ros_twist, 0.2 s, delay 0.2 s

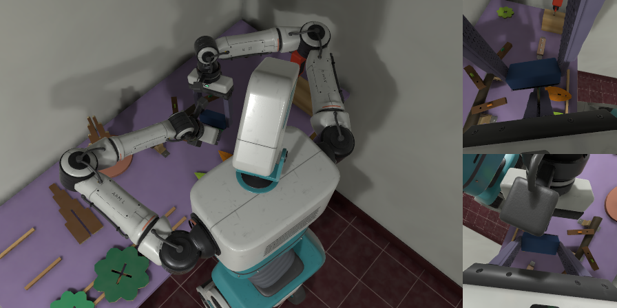R 402 -116 203, -23 6 -97, 88 44 -18, 89. L 378 -99 140, 10 -52 -85, -88 -44 17, 3. Base. Camera -269 353 1422, 38 -31 -87, -60 -80 2

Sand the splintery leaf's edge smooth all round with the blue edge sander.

right_twist: {linear: {x: 0.000, y: 0.000, z: 0.000}, angular: {x: 0.00, y: 0.00, z: 0.00}}
right_gripper: {position: 0.079}
left_twist: {linear: {x: 0.000, y: 0.000, z: 0.000}, angular: {x: 0.00, y: 0.00, z: 0.00}}
left_gripper: {position: 0.000}
cmd_vel: {linear: {x: 0.000, y: 0.000}, angular: {z: 0.00}}
